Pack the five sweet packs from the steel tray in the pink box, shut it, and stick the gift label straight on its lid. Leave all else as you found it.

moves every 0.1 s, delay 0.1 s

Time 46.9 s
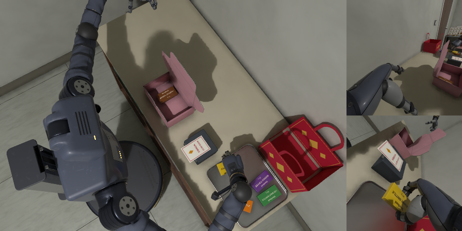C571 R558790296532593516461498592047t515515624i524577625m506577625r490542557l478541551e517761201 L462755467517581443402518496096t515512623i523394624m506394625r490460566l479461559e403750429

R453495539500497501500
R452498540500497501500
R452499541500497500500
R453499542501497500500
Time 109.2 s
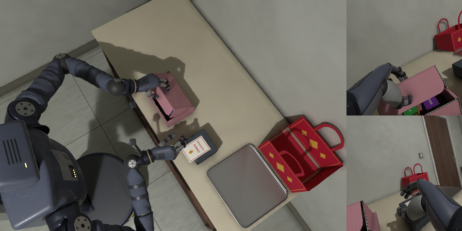C571 R504782321555539574580451465030t515524625i524570625m507569625r490540566l479539560e471794217 L486778372549587500424544453040t516484624i524430625m506426625r490459562l479460557e375766400

L496511498505500491500e487510497
L495514497506499490500
L495516497507499489500
L496516497507500489500
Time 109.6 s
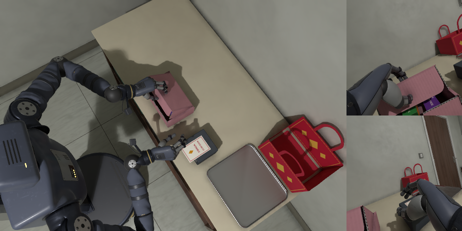C571 R504782321555539574580451465030t515524625i524570625m507569625r490540566l479539560e471794217 L484782371560580507430556456039t516483624i524430625m506427624r490459562l479460557e371770399

L496516498506500489500
L497515498506500490500t500494499i499504500m500502500
L498513499505500491500
L499509499503500495500m500503500
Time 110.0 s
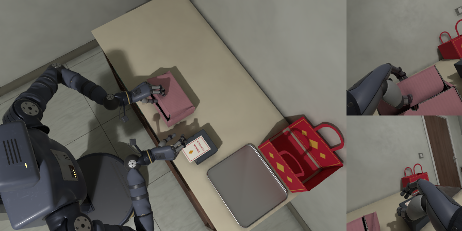C571 R504782321555539574580451465030t515524625i524570625m507569625r490540566l479539560e471794217 L482787370572568515441571463038t516482624i524430625m506428625r490459562l479460557e363779394

L500505500501500498500t500494500
Li500505499
hold
Rt500504500i500496500m500496500 L502501501500500501500t500495499i500503499m500501499
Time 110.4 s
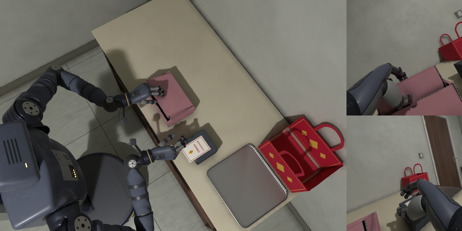C571 R504782321555539573580451465030t515524625i524570625m507569625r490540566l479539560e471794217 L482788369573566515442573463038t516482624i524430625m506428625r490459562l479460557e362780393

R500502497499500499500t500505499i500498500m500498499 L501500500498499506500t500499500i500501500m500501500
R500503494497500497500t500504500i500497500m500497500 L500499500497497512500t500501500i500499500m500499500
R500504491496499496500t500505499i499498499m500498499 L498499498496496516500t500502500i499498500m500498500
R499506490495499495500t501510498i499495499m500495499r500500497l500500498 L497500497495496518500t500502500i499497500m500497500e521486507
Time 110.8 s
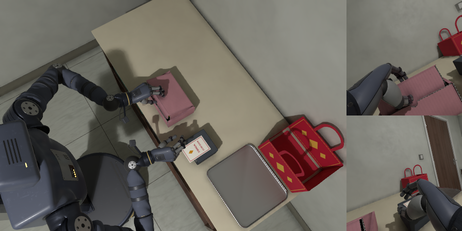C571 R504783318557540572578447468022t515529624i524566625m507565625r490540566l479539560e471793214 L481788369562577515433562458043t516485625i524428625m506425625r490459562l479460557e367777395

R499507488494500493500t500499500i500499500m500500501r500501500l501500500 L493502496494497518500t500503500i499497500m500497500
R499507486492500492500m500501501r500500501l500500501 L490504494494498516500t499510500i500485500m500488500r500500502l500500501
R499507485491499491500 L488507493495499512500t499508500i500484500m500487500l500500502
R498507486491499490500 L489510493496499508500i500486499m500491499r500500502
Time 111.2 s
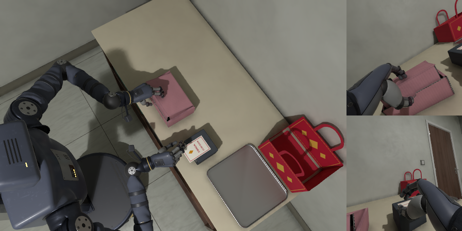C571 R504786313560541569573436474020t515529624i524565625m507565625r490540566l479539560e471792209 L478790367544589510423543452061t515491625i523416626m506414626r490459564l479460557e372774396

R499506487491499490500e503491485 L492513495497500505500t500501500i500492499m499497499l500500502
R499506488491500490500e504491486 L495515496498500503500i500497499m499502499r500501501
R500505489491500490500 L496515497499500502500i500504500m499506500r500501501
R499505490490500491500 L496513497499500502500i500506501m500508501
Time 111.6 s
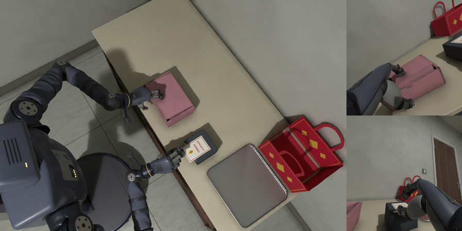C571 R504789307567540563561422485021t515528624i524565625m507565625r490540566l478539560e472787201 L474796365537592507421536450073t515494625i524407625m506405624r490460565l479461560e371775396

R499505491490499491500 L497508499i500505501m500509501
R499505491491499490500 L499502500m500508500
R500505492491499490500 L500494500i500501500m500507500
R500505493491500491500 L500487500m500507500
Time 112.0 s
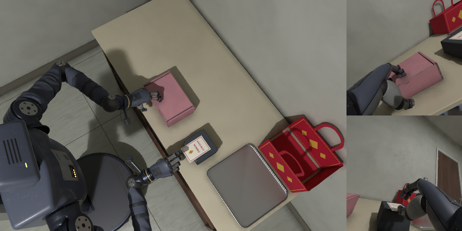C571 R503791303572539558548413498021t515528624i524565625m507565625r490540566l478539560e472785196 L473797364536593507420535450066t515494625i524412626m506413625r490460566l479461560e371775396

R500505494491500491500 L500478503m500502500
R500506494491499491500 L497473508501502499500m500498500e498483510
R500507494492499491500 L490476522505506498500
R501508495492499491500 L484484535508509496500
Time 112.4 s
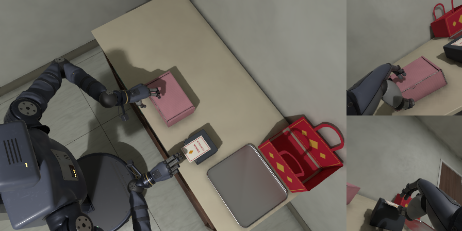C571 R504793300577536553536407510021t515528624i524565625m507565625r490540566l478539560e472783193 L471787369538592508419537455065t515494625i524412625m506414625r490460566l479461560e368768400

R502510497493500493500 L481490539509509496500
R503510499496500496500e503498501 L483492536508509496500
R503508500498500498500 L488495527506507497500
R503506501 L492497518504504498500
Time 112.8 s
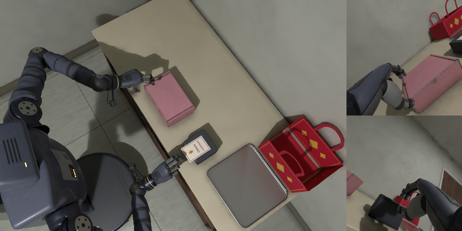C571 R505797299579534551529406518021t515528624i524565625m507565625r490540566l478539560e473782193 L464784384544589513416546470066t515494625i524412625m506413625r490460566l479461560e349757404

L496498509502502499500
hold
hold
hold
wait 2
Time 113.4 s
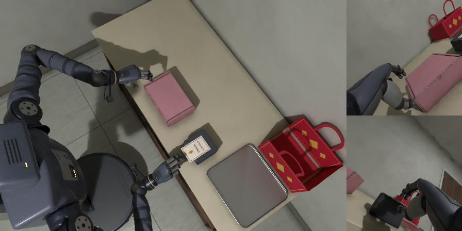C571 R505798299579534551529406518021t515528624i524565625m507565625r490540566l478539560e473782194 L464783386545588514416547472066t515494625i524412625m506413625r490460566l479461560e346755404

L500500499
R501500499 L501500499
hold
L500500500
hold
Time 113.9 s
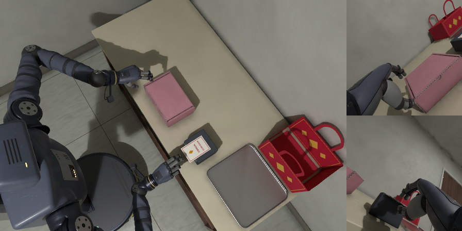C571 R505798299579534551529406518021t515528624i524565625m507565625r490540566l478539560e473782193 L464783386545588514416547472066t515494625i524412625m506413625r490460566l479461560e347755404

hold
Lt516493501i501491499m500495501r500500502
Lt544468494i502473493m500481501r499500517l500501506
Lt554444477i502457482m499456493r496473548l496493529
Lt535428460i502462479m498450485r493421545l487458543
Lt498433456i501475482m498463482r494403513l479425522
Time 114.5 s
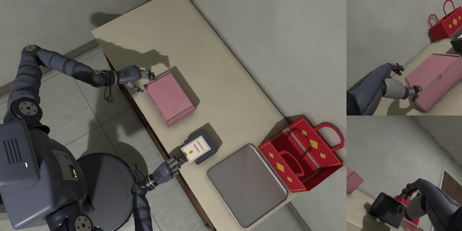C571 R505798299579534551529406518021t515528624i524565625m507565625r490540566l478539560e473782193 L464783386545588514416547472060t569453612i526376614m506379623r488448605l480458581e347755404

Lt484458471i501488489r496426483l486428495
Lt485481487i500493493m500490491r499469481l495461484
Lt493493495m500493493r500490491l501489491
R501499501t500504500i500497500m500495500 L500500501t496496498m500495495r500497496l501495495
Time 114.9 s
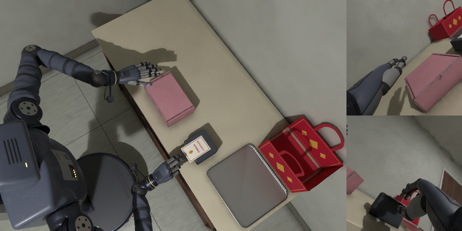C571 R505798299579534551529406518021t515528624i524565625m507565625r490540566l478539560e473782193 L464783386545588514416547472029t559398575i527358598m504349605r482358601l459381590e347755404

R509499507t500505500i500496500 L500501504501504502500t497498500
R518500512i500496500m500495500 L501502509501508504500r500498497
R519500512t500504500i500496500m500494500 L502503513501511505500t500501501r500497497
R515500510t500503500i500496500m500495500 L502503516501513505500t499500500
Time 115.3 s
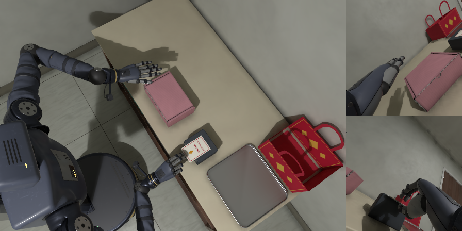C571 R510798302579534551529406518012t515533624i524561625m507560626r490540566l478539560e474783197 L464784389543590512413544480029t556396574i526357597m504346602r483357600l460377585e345751405

R508500505t500504500i500496500m500494500 L501503518501515506500
R502500501t500504500i500496500m500494500 L501503520501516507500r499499498
Rt499504500i500495500 L502504521501517507500r500500499
Rt499504500i500495500 L502504521501517507500r500501500
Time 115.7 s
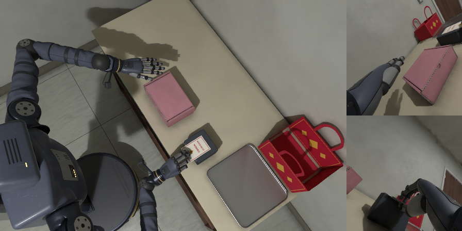C571 R513798304579534551529406518002t515537624i524556625m507552626r490540566l478539560e475783198 L464786397535593505406535502029t555396574i526357597m504346602r482354597l460377585e346745406

Rt500501500 L503504521501518507500
Rt501506498i499499499m499495497r500500499l501500499 L503504521501518507500
Rt502513495i498496498m499492496r500500497l501500497 L503504520501518507500
Rt502517493i498494497m499490495 L502504520502518507500
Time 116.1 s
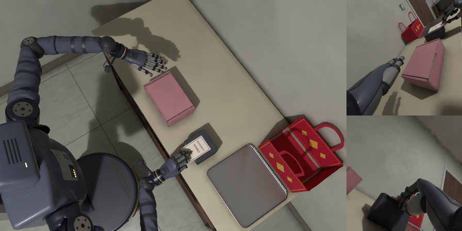C571 R513798304579534551529406518000t515539624i523552625m506552626r490540566l479539559e475783198 L465788406525597498407525527029t555396574i526357597m504346602r483355597l460377585e354746407

Rm499490495r500500497l501500497 L503504520502518507500
R499499499m499489494r500500497 L503504520502518507500
R496493497r500500497l500500498 L503504518502517507500
R492485494r500500497l500500498 L502504516501514506500
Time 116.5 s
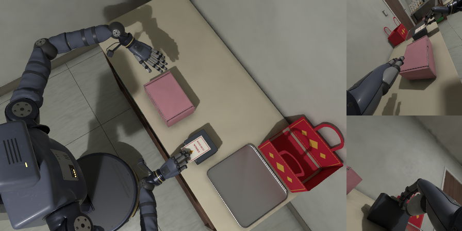C571 R514797304579534551529406518000t516540624i523552625m508551626r490540562l479539556e475782197 L466790415514599495416515552029t555396574i526357597m504346602r483355597l460377585e368748407

R487475492r500500497l500500498e503490490 L501502511501510504500
R488467493t500514495l500501498e505487490 L500500507501507503500
R489463496r500501498l500501498 L500501504
R489464502 L500501502
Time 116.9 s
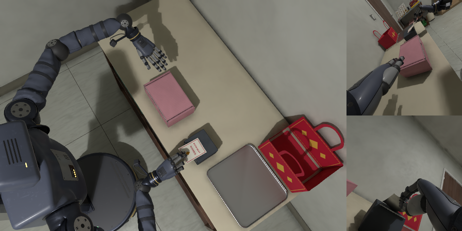C571 R509786301579534551529406518000t516541624i523552625m509550625r490540559l479540553e476778193 L466791419508600494424510564029t555396574i526357597m504346602r483355597l460377585e376748406

R487474519
R485486537r499501499l500501499e506518539
R485494547e504522551
R486498550e500521554
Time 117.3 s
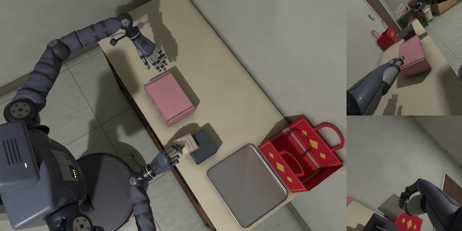C571 R503776312579534551529406518000t516541624i523552625m509550625r490541557l478541552e478784207 L466791419507600494424509564029t555396574i526357597m504346602r483355597l460377585e376748406

R486500550r500501499e497518555
R485500550500500500500e494514554
R485500550e492510554
R486499550e490507552
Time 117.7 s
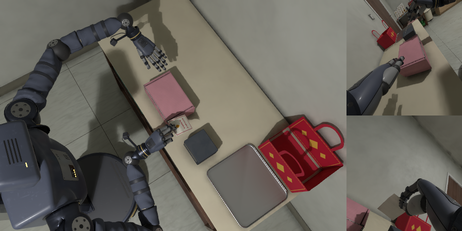C571 R497776334579534550529406517000t516541624i523552625m509550625r490542556l478542551e476790231 L466791419507600494423509564029t555396574i526357597m504346602r483355597l460377585e376748406

R486499549500500500500e488504551
R486500549e486501550
R486500549500500500500e484498549
R486500546e483495545
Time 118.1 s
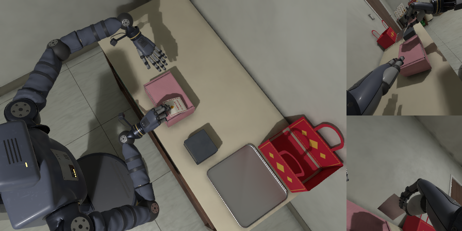C571 R492776354580534550529406517000t516541624i523552625m509550625r490542556l478542551e472791248 L466791419507600494423509564029t555396574i526357597m504346602r483355597l460377585e376748406

R489500537500500500500e486494536
R492500526e494491526
R496500512
R500499503i499495498m497489494r500501499l500500499
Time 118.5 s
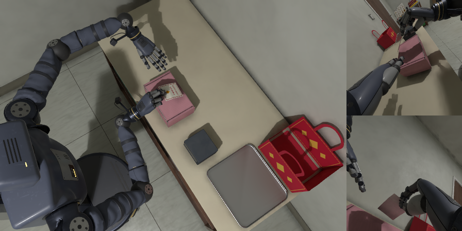C571 R486776371580533550529406517000t516541624i523552625m509550625r490542556l478542551e466788266 L466791419507600494423509564029t555396574i526357597m504346602r483355597l460377585e376748406

hold
hold
R501506497500498500500 L505501492
R502513495500497500500 L511503483e504499500
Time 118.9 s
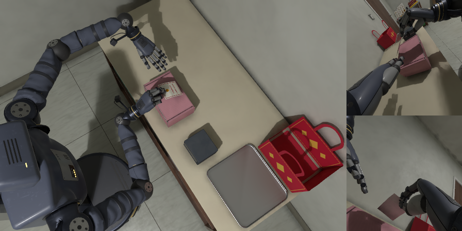C571 R487776371580534550529406517000t516540624i523552625m508550625r490543556l478542551e467788265 L466791419507600494423509564029t555396574i526357597m504346602r483355597l460377585e376748406

R501516495500497500500 L515504475
R499515497 L517503472
R495516499 L517505472
R493518499 L515506474
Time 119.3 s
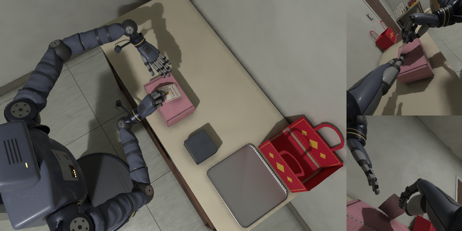C571 R487782370578534553528406518000t516540624i523552625m508550625r490543556l478542550e467790262 L472792410507600494423509564029t555396574i526357597m504346602r483355597l460377585e378748406

R493517499 L510511477
R494514499 L505515480
R496508499 L501516486
L498516491
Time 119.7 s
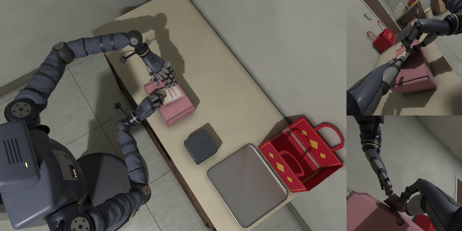C571 R484790369578534553528406518000t516540624i523552625m508550625r490543556l478542550e463793262 L477798399507600494423509564029t555396574i526357597m504346602r483355597l460377585e380752404

R500500500 L498521496
R500500500 L499524499e500506498
L500517500m500499499
Rt500515494i500496499 Li501502502r500499500
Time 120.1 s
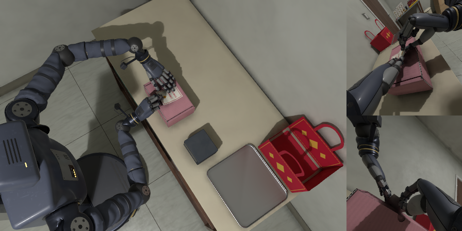C571 R483790369578534552528406518000t516540624i523551624m508550625r490543556l478542550e463792262 L477805397509599493424512563032t555396574i526354594m505343598r483354596l460377585e379755404

Lm499503503r499500500
Li501504505m499504504r499502502
Rt500512496i499498499m497491495 Lm498504505r499503504
Rt500504499i500499500m499497499 Li501505506m498505506r499502503
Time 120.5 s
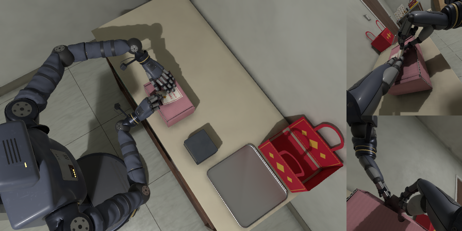C571 R483790369578534553528406518000t516540624i524551625m508550625r490543556l478542550e463793262 L477806397510599492424513563033t555396574i527353592m505343596r483353595l460377585e379755404

Rt500499500i500501500m500501500 Li501506507m498507509r499503504
Rt500498500i500502500m501502500 Li501506507m498507508
Rt500497499i500504499m501503499 Li501506507m498507508
Rt500497499i500505500m501505499 Li500506507m498508509r500503503
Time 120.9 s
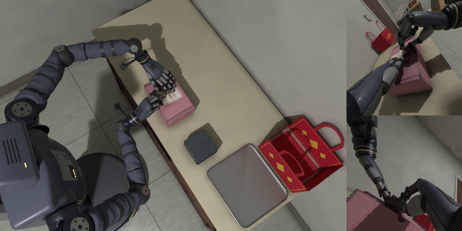C571 R483790369578534553528406518001t516536625i524553625m508552626r490543556l478542550e463792262 L477805397511599492424513563031t555396574i527355595m505344598r482354596l460377585e379755404

Rt499495500i500506501m500510500r500498504l500499503 Lr500503503
Rt499496500i500505501m499508500r500499503 L498508501i500506506m498508509r500503503
Rt499497499m498504500r500498507l501498506 Lm498509509
Rt499499499i500502500r500499504l501499503 Lm498509510
